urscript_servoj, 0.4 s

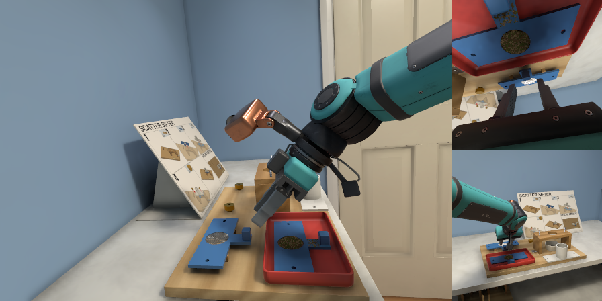R joints -8 -18 130 42 45 -69, 529 174 87, 39 53 -75, -80 60 0, 40. Camera 162 400 279, 90 -41 -16, -43 -90 -10
servoj([-0.1445, -0.3171, 2.2707, 0.7325, 0.7769, -1.2108])
rq_move(163)

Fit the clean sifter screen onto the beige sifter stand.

servoj([-0.1505, -0.3092, 2.2733, 0.7416, 0.7656, -1.2177])
